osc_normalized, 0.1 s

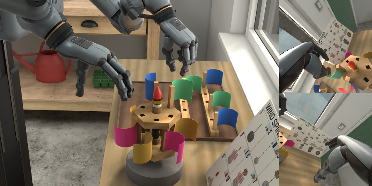R 466 -295 379, 22 1 -98, 97 6 22, 96, tips 17 -13 122, 29 106 123, 6 107 125, -18 107 121. L 553 0 323, 6 -2 -100, -94 34 -6, 11, tips 17 -27 123, 25 -65 125, 6 -44 75, -13 -40 66. Base. Camera 828 -1047 812, -31 83 -47, 93 36 2

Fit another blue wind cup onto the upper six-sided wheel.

[0.000, 0.000, 0.000, 0.000, 0.000, 0.000, -1.00, 0.000, 0.000, 0.000, 0.000, 0.000, 0.000, 0.000, 0.000, 0.000, 0.000, 0.000, 0.000, 0.058, 0.123, -0.031, -0.007, 0.005, -0.076, 0.77, 0.000, 0.000, 0.000, 0.000, 0.000, 0.000, 0.000, 0.000, 0.000, 0.000, 0.000, 0.000, 0.000, 0.000, 0.000]
